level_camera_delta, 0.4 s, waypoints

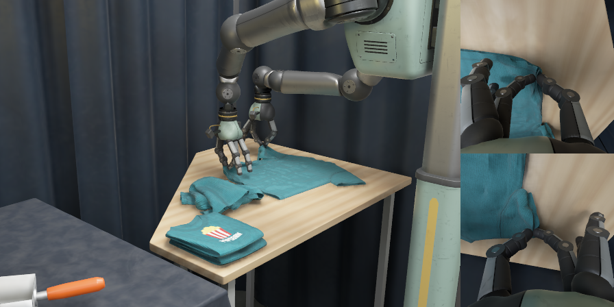R 117 550 1980, -1 100 0, -93 -1 36, 0, tips 0 -16 143, 23 88 141, 0 0 145, -23 77 146. L -4 561 1753, 0 100 -1, -70 1 71, 0, tips 0 8 145, 23 -78 145, 0 -10 146, -23 -77 145. Base. Camera 1353, 0 29 96, 100 -1 0

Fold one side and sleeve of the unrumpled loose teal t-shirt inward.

R520478481503513503500t500524488i500501499m500466474r500500500 L506496493500501500501t500471481i500500500m500541471r500499500 B500500500
